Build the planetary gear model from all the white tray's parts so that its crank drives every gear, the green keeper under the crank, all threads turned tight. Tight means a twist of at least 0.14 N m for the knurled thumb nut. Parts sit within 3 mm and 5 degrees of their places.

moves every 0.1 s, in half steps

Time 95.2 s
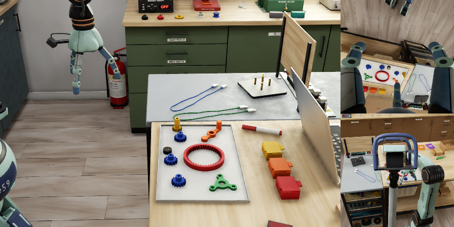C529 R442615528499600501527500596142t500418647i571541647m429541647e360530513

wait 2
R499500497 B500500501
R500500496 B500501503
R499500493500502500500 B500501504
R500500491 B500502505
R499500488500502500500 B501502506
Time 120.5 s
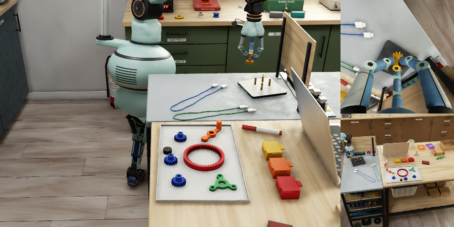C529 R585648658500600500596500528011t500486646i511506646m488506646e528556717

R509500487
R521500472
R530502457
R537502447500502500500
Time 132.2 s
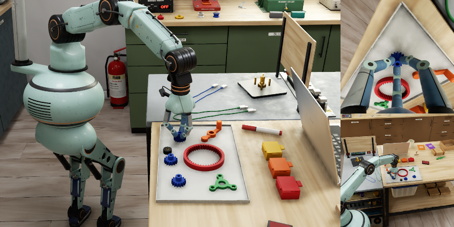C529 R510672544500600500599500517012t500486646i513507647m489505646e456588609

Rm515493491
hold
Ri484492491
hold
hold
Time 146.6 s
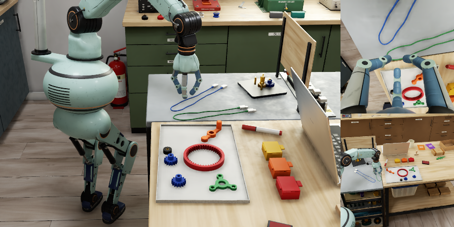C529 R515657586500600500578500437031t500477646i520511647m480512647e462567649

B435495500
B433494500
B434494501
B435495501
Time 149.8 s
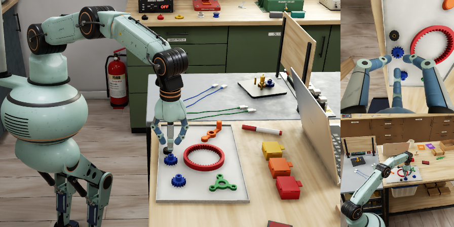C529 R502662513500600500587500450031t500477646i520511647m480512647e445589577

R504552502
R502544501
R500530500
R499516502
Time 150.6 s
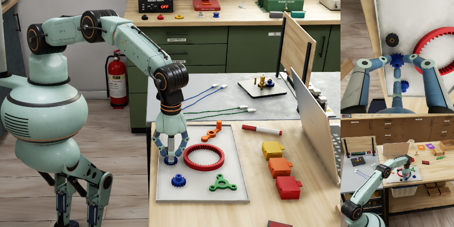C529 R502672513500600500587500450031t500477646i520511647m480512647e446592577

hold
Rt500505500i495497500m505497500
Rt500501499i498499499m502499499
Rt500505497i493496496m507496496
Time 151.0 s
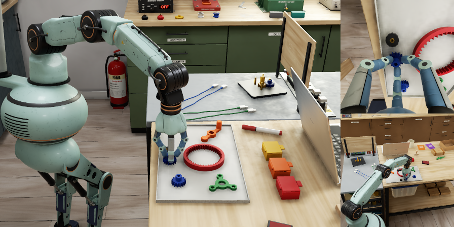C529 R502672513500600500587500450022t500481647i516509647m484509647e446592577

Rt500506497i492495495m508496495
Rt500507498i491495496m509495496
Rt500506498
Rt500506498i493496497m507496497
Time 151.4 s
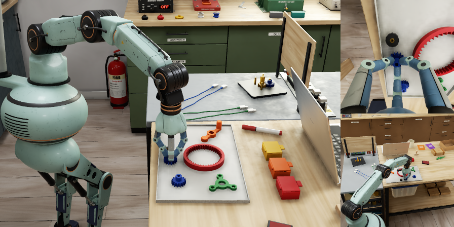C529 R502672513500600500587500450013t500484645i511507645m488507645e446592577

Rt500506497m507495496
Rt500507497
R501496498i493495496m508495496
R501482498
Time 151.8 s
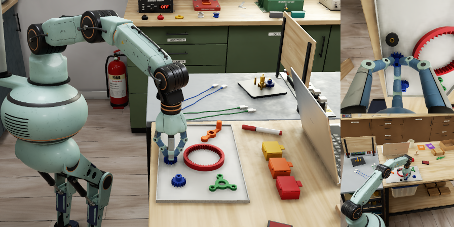C529 R502671513500600500587500450012t500484645i511507645m488507645e446592577

R500464500t500507497i492495496
R496440504500504500500m508494496
R491428509500506500500t500508496i492495495m508494495
R480436522500508500500m509494495
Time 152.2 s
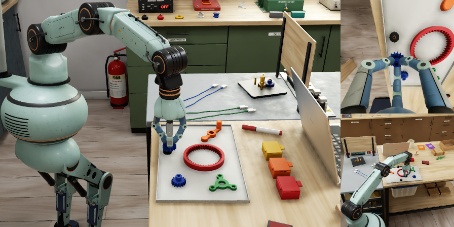C529 R501659514500600500585500448012t500484645i511507645m488507645e444586579

R471454530500510500500i492494495
R471474530502510501500t500509496
R477490524502508501500i490493495m510493494
R487498512
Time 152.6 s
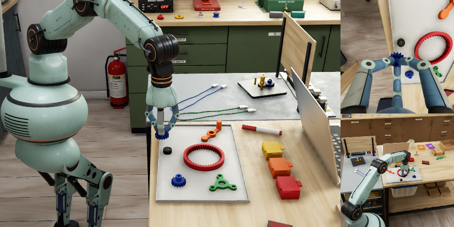C529 R496654520500600500582500443012t500484645i511506644m488507645e440573585

hold
Rt500510495
hold
B501500500
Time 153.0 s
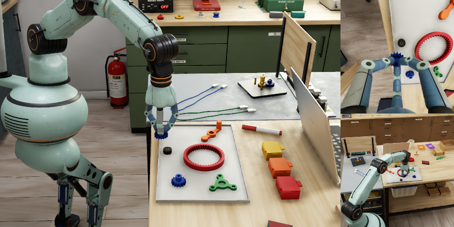C529 R495654520500600500582500442012t500484645i511506645m488507645e440573585

B506500500
B514501500
B525502500
B535503500
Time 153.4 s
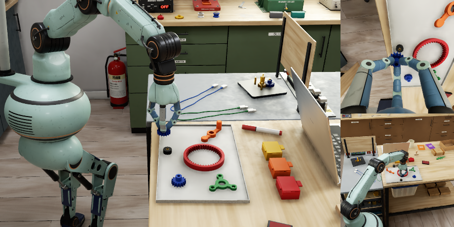C529 R498654527500600501582500442012t500484645i511506645m488507645e442573590

B544504500
B551505501
B558505501
B563505501
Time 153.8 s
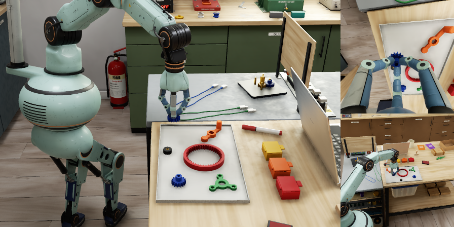C529 R505654546500600500582500442012t500484645i511506645m488507645e450573611

B565505500
B567506500
R498500499 B567506500
B566505501
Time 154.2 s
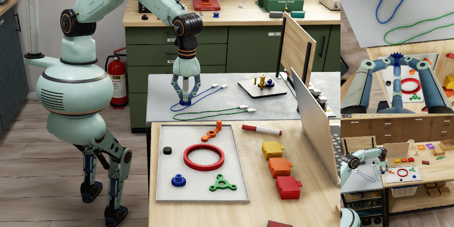C529 R515654573500600500582500442012t500484645i511506645m488507645e460573638

Ri491493494 B562505501
B557505500
B550504500
B543503500
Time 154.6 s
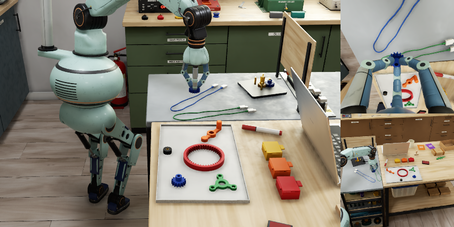C529 R525654598500600500582500443012t500484645i511506645m488507645e469573662

B535503501
B525502500
B515501500
hold
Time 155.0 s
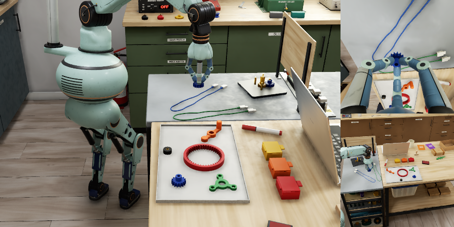C529 R529654609500600500582500443012t500484645i511506645m488507645e474573673

B505496500
B512490500
B521483500
B529478499
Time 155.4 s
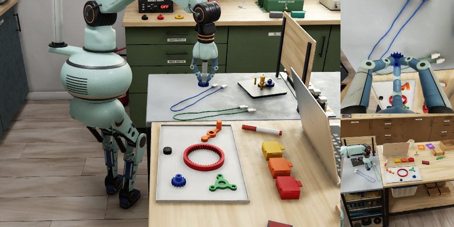C529 R536654612500600500582500443012t500484645i511506645m488507645e479573676

B535473499
Ri492492494 B539469499
B542466499
B543466499
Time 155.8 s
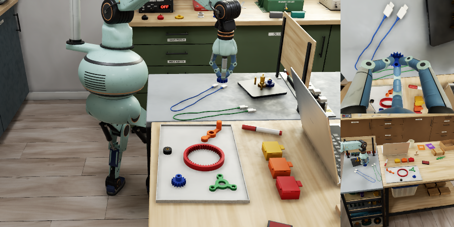C529 R556654621500600500582500442012t500484645i511506645m488507645e498573685

B543466499
B542467499
B539468499
B534472499
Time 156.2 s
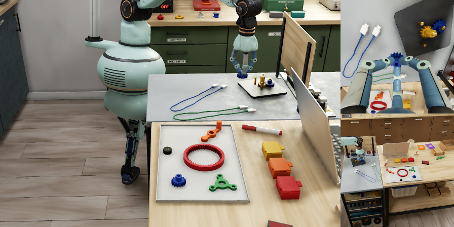C529 R574654630500600500582500442012t500484645i511506645m488507645e519573695

B529477499
B523482500
B515488500
B507494500
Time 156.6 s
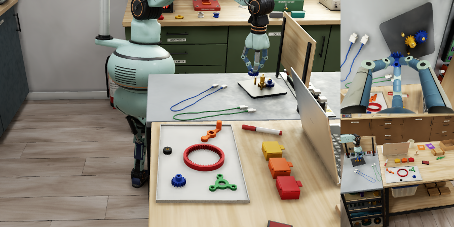C529 R586654636500600500581500442012t500484645i511506645m488507645e531573700

hold
hold
hold
hold
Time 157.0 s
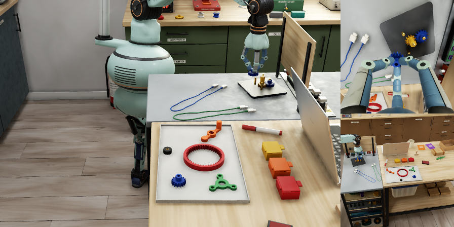C529 R586654635500600500581500442012t500484645i511506645m488507645e531573700

Rm509492494
hold
hold
R511498496
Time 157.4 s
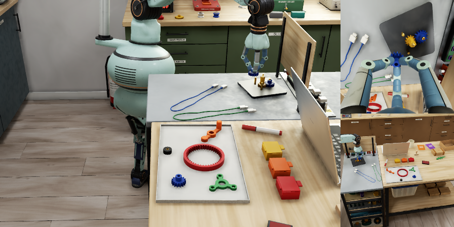C529 R586654635500600500581500442012t500484645i511506645m488506645e531573700

R523498494
R531500491
R536498491
R530498493
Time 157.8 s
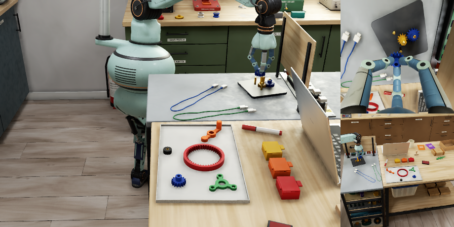C529 R593653634500600500582500442012t500484645i511506645m488506645e534580698

R523498494
hold
hold
hold
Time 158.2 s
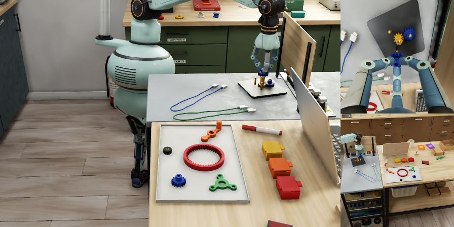C529 R595653633500600500582500442012t500484645i511506645m488506645e536584696

hold
hold
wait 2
R504506504501496503500
R504512509502494505500
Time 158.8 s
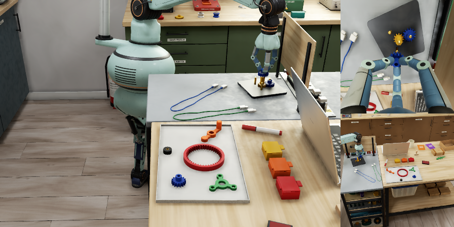C529 R595654634498600501583502444012t500484645i511506645m488506645e536585696

R504520506503496504500
R503526504
R502528501
R500526500
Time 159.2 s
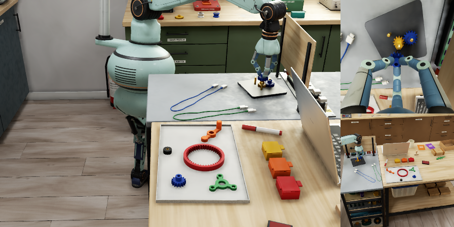C529 R596659634497600502583503444012t500484645i511506645m488506645e538587696

R500522500
R500518500
R500516500
R500516500
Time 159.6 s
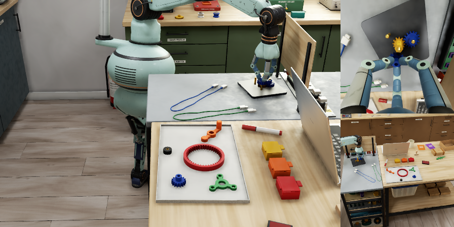C529 R596663634498600502583503444012t500484645i511506645m488506645e538588696

R500518500
R500520500
R500518500
R500514500t500511494i492493495m509493495
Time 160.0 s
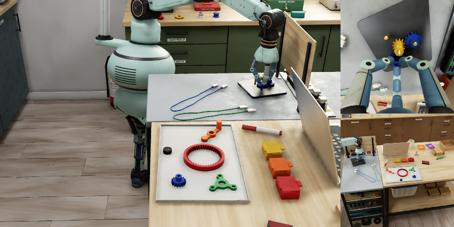C529 R596667634497600502583503444012t500484645i511506644m488506645e538589696

R500512500
R500512500
R500512500
R500510500
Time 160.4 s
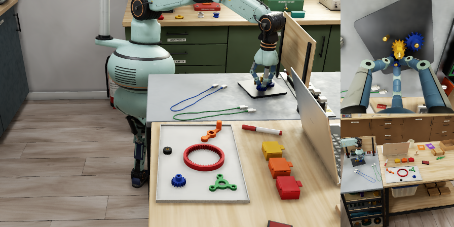C529 R596670634497600502583503444012t500484645i511506645m488506645e538590696

hold
hold
hold
Rt500506498i496496498m505497498
Rt500500499i499500500m501500500
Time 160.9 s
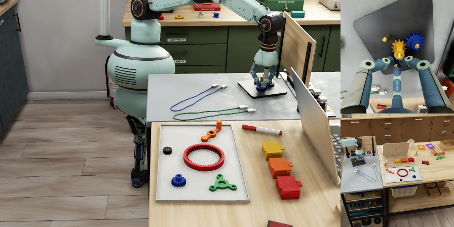C529 R596670634498600502583503444012t500484645i511506645m488506645e539590696

Rt500498500i502501500m498501500
Rt500496500i504502500m496502500
hold
hold
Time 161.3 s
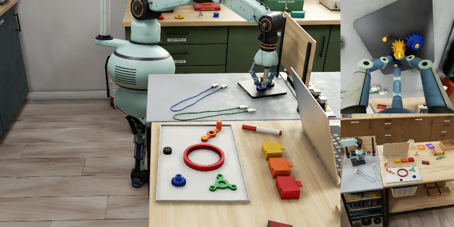C529 R596670634498600502583503444020t500480645i515508645m485508645e539590696

Ri504503501m497502501
Rt500498501i504503501m497502501
R500492500498500499500i504503501m497502501
R500478500497500496500t500498501m497502501
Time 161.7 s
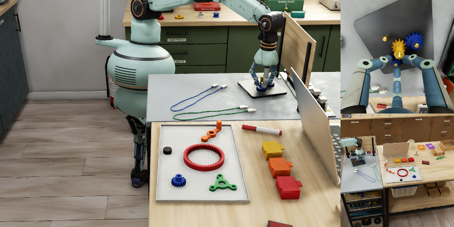C529 R596670634498600501583502444026t500478646i518510646m482510646e538589696

R499460502498500495500
R496444503
R488446510
R474464521
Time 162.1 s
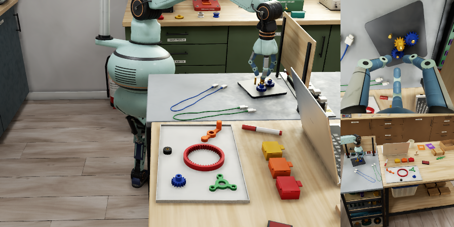C529 R594658636500600500583500444029t500477647i519511646m480511647e536582698

R470482525
R474492521
R482498513
hold
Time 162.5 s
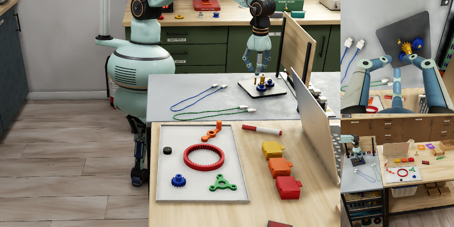C529 R589657640500600500583500444029t500477647i519511646m480511647e533572703

hold
hold
B498502500
B492506500
R498500499 B484512500
